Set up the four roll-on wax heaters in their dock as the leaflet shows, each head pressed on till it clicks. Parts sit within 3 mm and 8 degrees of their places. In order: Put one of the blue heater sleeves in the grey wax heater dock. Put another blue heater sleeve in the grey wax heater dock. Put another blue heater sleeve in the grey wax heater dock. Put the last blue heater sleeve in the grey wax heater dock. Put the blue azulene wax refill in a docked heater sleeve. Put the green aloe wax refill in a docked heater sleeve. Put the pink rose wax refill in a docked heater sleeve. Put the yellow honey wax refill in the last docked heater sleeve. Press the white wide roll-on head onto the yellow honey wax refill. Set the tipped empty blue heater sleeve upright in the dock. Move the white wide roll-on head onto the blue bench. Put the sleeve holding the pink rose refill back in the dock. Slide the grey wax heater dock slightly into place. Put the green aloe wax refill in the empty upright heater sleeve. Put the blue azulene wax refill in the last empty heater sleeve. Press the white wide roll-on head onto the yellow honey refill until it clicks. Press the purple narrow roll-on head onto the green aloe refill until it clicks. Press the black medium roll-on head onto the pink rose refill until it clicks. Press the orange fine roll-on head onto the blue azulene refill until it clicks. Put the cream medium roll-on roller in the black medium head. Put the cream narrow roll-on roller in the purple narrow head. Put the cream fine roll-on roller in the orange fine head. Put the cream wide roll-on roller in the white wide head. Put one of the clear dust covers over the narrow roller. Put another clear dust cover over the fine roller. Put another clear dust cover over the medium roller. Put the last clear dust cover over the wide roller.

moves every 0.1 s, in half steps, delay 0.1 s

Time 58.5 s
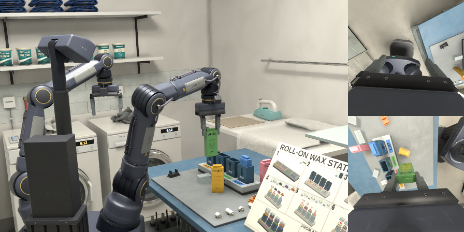C512 R535598626500600500407500463047e478554575 L424584673500600500600500493110e367555628

R516484507500464498500
R518488507500462498500
R518492505500460500500
R518494507500460500500
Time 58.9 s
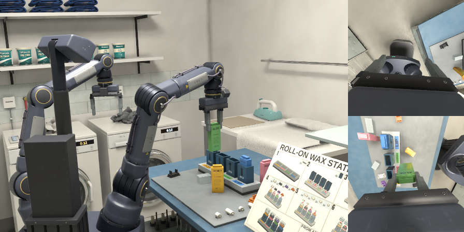C512 R538595628500600500418500443047e480554578 L424584673500600500600500493110e367555628

R518496507500462500500
R518496507500462500500
R520498505500462498500
R518500505500462498500
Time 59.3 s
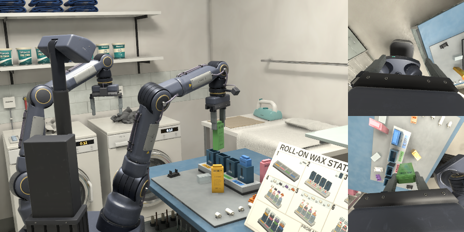C512 R543595630500600500439500421047e482554584 L424584673500600500600500493110e367555628

R518500507500462500500
R518500507500462500500
R518502507500462500500
R518504505502460500500
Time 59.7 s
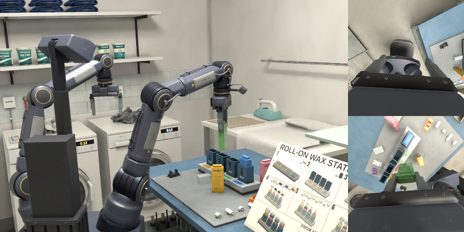C512 R548595632500600500467500405047e484554591 L424584673500600500600500493110e367555628

R518504505500462498500
R516506505500462498500
R516508505500462500500
R516508505500462500500
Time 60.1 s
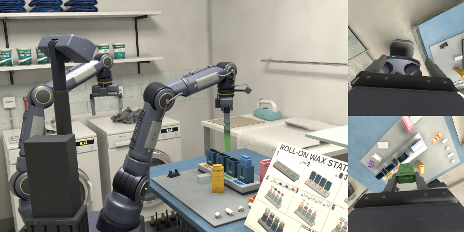C512 R552597633501600500496500400047e486555595 L424584673500600500600500493110e367555628

R514508507500462500500
R514512505500462500500
R512514503500462500500
R510520501500462498500
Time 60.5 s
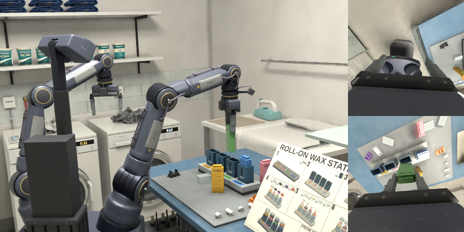C512 R556599635500600500522500402047e488556598 L424584673500600500600500493110e367555628

R508526504500464498500
R506526502500478500500
R500520500500492500500
R498510498
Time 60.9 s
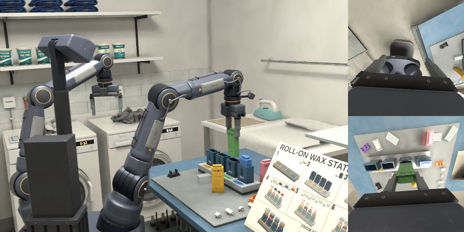C512 R558606636500600500545500411047e489557600 L424584673500600500600500493110e367555628

hold
hold
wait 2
R498504498
R498514498502500502500
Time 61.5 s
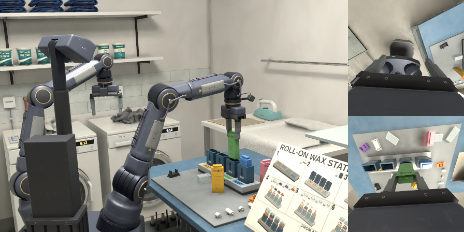C512 R558607636501600500545500411047e489556599 L424584673500600500600500493110e367555628

R498524498
R496534498
R498548498
R498560498
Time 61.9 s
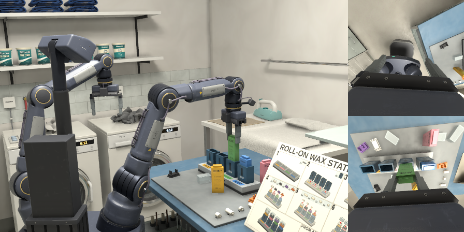C512 R558614636500600501545501411047e489556599 L424584673500600500600500493110e367555628

R498562498
R498552496
R498536496
R498520498
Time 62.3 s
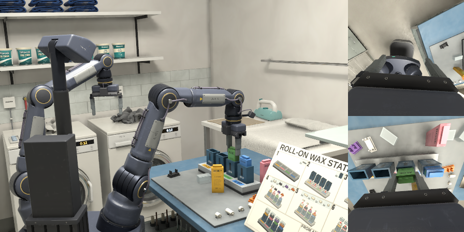C512 R558625636500600501545501411047e489557600 L424584673500600500600500493110e367555628

hold
R498500498
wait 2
R498498498500500500510
R498498498500500500507
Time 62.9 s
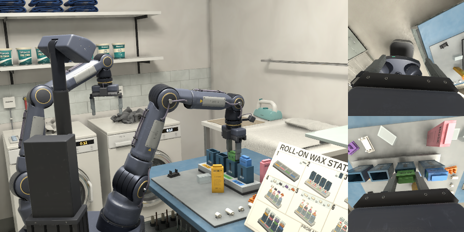C512 R558628636500600501545501411047e489557600 L424584673500600500600500493110e367555628

hold
hold
hold
hold
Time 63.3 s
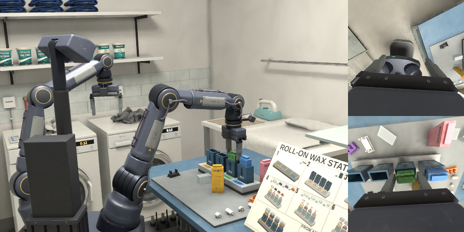C512 R558628636500600501545501411055e489557600 L424584673500600500600500493110e367555628

hold
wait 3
R498486498
R498470498500500500482
R498450498
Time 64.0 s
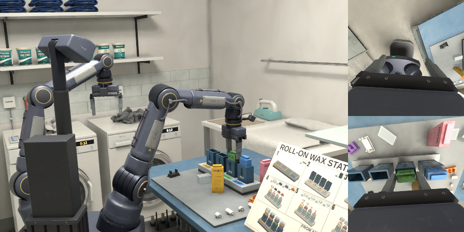C512 R558627636500600501545501411054e489557600 L424584673500600500600500493110e367555628

R500440498
R517444491
R539460482500502500500
R566478470500504500500
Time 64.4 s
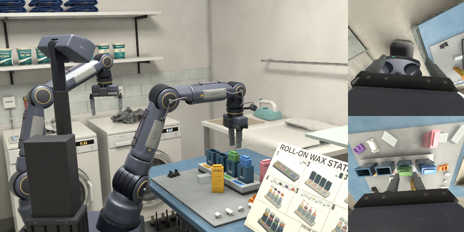C512 R563615634500600501544501410036e491558602 L424584673500600500600500493110e367555628

R588492461500504500500
R596512458500504498500
R590526461500504498500
R572540468500504498500
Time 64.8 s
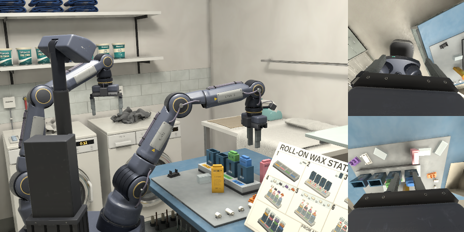C512 R583617626500600500542501409036e506569611 L424584673500600500600500494110e367555628

R547546479
R521538489500502498500
R504524496
R496512498
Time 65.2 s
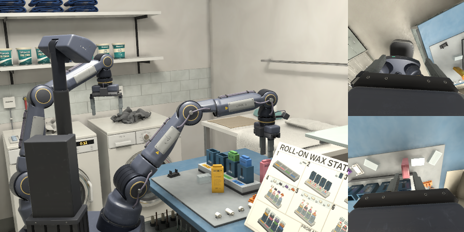C512 R589625624500600500540500408036e512574612 L424584673500600500600500493110e367555628

R496502498500500500500
hold
hold
hold
R498506498
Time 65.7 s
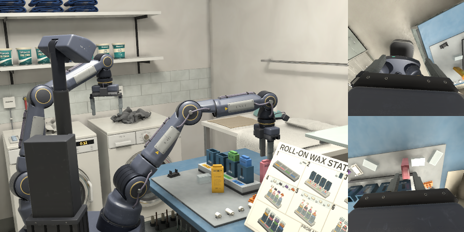C512 R589626624500600500540500408036e512574612 L424584673500600500600500493110e367555628

R498516498
R498530500
R498536500500498500500
R498530500
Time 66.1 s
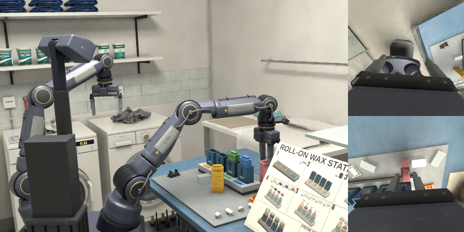C512 R589632624500600500541500409036e511574613 L424584673500600500600500493110e367555628

R498518498500500500484
R498508498
R498502498
hold
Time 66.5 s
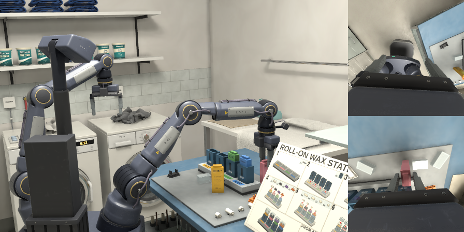C512 R589635624500600500541500409034e511574613 L424584673500600500600500493110e367555628

hold
R498498498500500500495
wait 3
R498486496
R498470496
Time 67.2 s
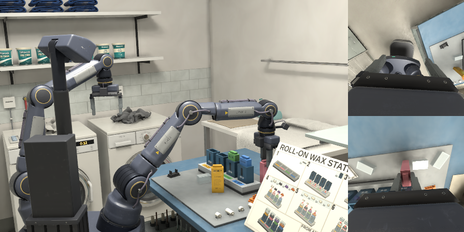C512 R589635624500600500541500409023e512574613 L424584673500600500600500493110e367555628

R498442498
R496422500500504500500
R490422503500514500500
R486426507500526500500
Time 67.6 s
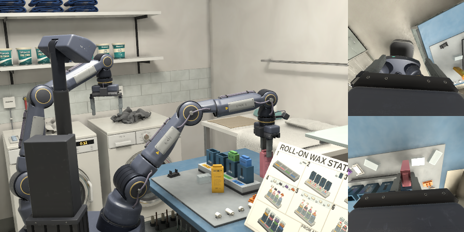C512 R589622624500600500539500408023e512575612 L424584673500600500600500493110e367555628

R483436509500534500500
R479444511500538500500
R473450516500538500500
R469454520500538500500
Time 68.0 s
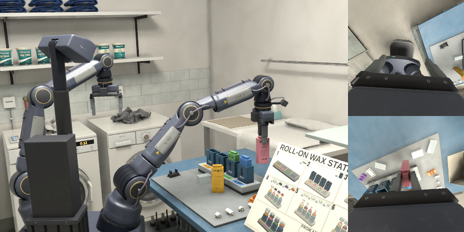C512 R585608627500600500510500401023e512575613 L424584673500600500600500493110e367555628

R467456522500540500500
R465460522502538500500
R461462526502538498500
R457466527500538500500
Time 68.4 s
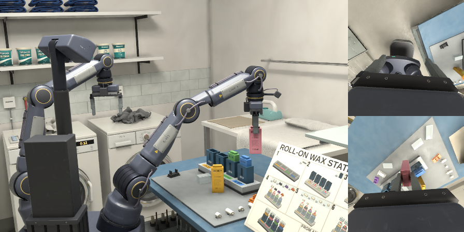C512 R579600632500600500485500401023e509572614 L424584673500600500600500493110e367555628

R456472529500540500500
R456476529500540500500
R456478529500538500500
R454482531500538500500
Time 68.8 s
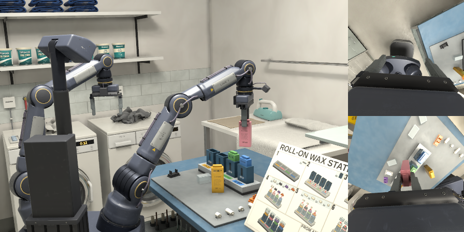C512 R570595639500600500456500410023e502567615 L424584673500600500600500493110e367555628

R454488533502538500500
R454492533502538500500e464480502
R452500531500538500500
R452506531500538502500
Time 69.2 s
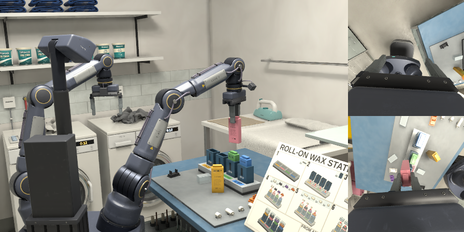C512 R559593647500600500430500428023e492561615 L424584673500600500600500493110e367555628

R456516531500540500500
R461526526500538500500
R467542520502530500500
R477552513502524500500
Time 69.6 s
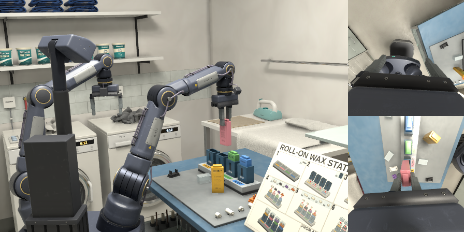C512 R551598653500600500415500448023e487558612 L424584673500600500600500493110e367555628

R486542507500514500500
R494526500
R498510498
hold
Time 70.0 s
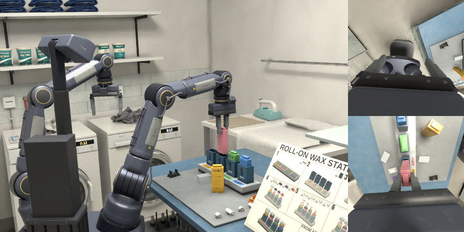C512 R549607654500600500411500455023e485557609 L424584673500600500600500493110e367555628

R498498498
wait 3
R498504498
R498512498
R498522496
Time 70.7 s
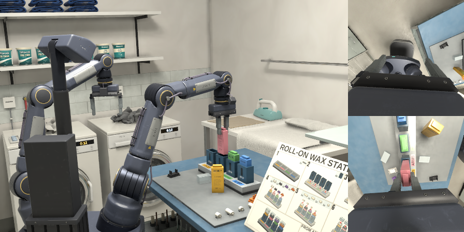C512 R549607654500600500411500455023e485557609 L424584673500600500600500493110e367555628

R496532496
R498548498
R498562498
R498562498
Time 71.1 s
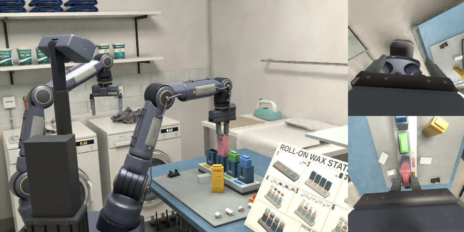C512 R549617654500600500411500455023e485556609 L424584673500600500600500493110e367555628

R498552498
R498536498
R498520498
R498508498
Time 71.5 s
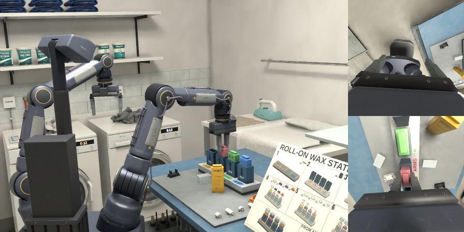C512 R549627654500600500411500455023e486557609 L424584673500600500600500493110e367555628

hold
hold
R498500498500500500511
hold
hold
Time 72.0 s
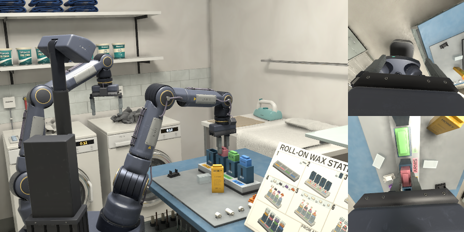C512 R549628654500600500411500455023e486557610 L424584673500600500600500493110e367555628

hold
hold
hold
R496486498
R498470498
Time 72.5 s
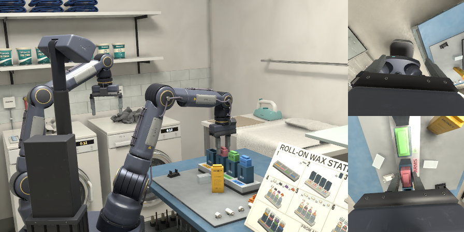C512 R549628654500600500411500455034e486557609 L424584673500600500600500493110e367555628

R498450498
R496436496500498500500
R493434484500488500500
R490444469500476500500
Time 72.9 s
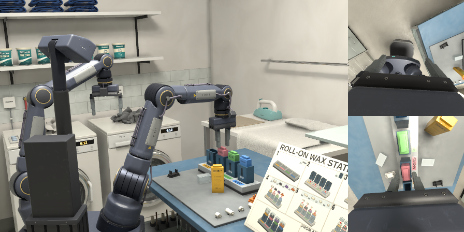C512 R549617654500600500411500454034e485556607 L424584673500600500600500493110e367555628

R487460457500468500500
R485472449500464500500
R483482447500462500500
R483490445500462500500
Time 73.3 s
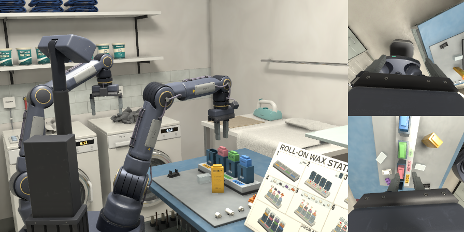C512 R547610646500600500423500436034e484555598 L424584673500600500600500493110e367555628

R481496443500462500500
R483502443500464500500
R483506445500464500500
R483510445498464500500
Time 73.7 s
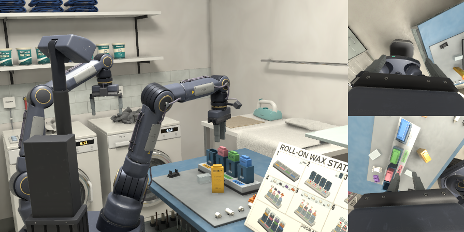C512 R543610632500600501447501415034e484555579 L424584673500600500600500493110e367556628

R483516447498464500500
R483520449500464500500e502518438
R485528453500464500500e502520440
R488534459500464500500
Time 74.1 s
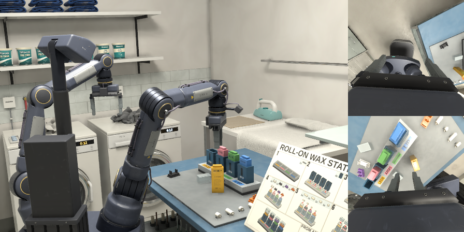C512 R541613623500600500469500405034e484558568 L424584673500600500600500494110e367556628

R490544467500468500500
R493548476500476500500
R495538488500488500500
R496524496
